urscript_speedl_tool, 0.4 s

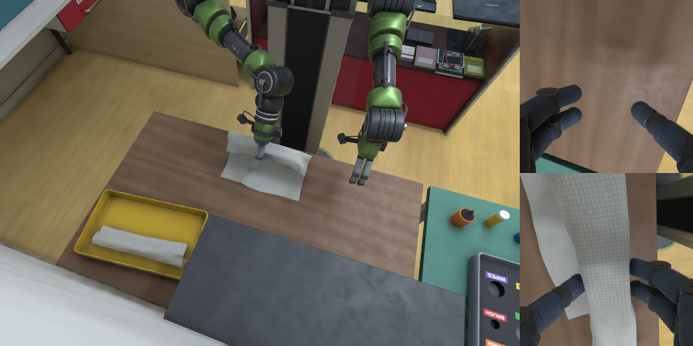R 3 788 517, 4 99 9, 39 -10 92, 36, tips 0 -26 145, 12 27 147, -12 27 147. L 264 799 435, -8 96 -26, 28 28 92, 45, tips 0 32 146, 12 -31 147, -12 -30 147. Base. Camera 902, -2 88 48, 100 2 0

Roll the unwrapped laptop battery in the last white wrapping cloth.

speedl(in_tool([-0.002, 0.009, -0.103, -0.29, -0.07, 0.36]), a=5) # right
rq_move(213) # right
set_thumb([0.000, 0.000, 0.000]) # right
set_index([0.000, 0.000, 0.000]) # right
set_middle([0.000, 0.000, 0.000]) # right
speedl(in_tool([0.000, 0.000, 0.000, 0.00, 0.00, 0.00]), a=5) # left
rq_move(164) # left
set_thumb([0.000, 0.000, 0.000]) # left
set_index([0.000, 0.000, 0.000]) # left
set_middle([0.000, 0.000, 0.000]) # left
set_base([0.000, 0.000, 0.000])
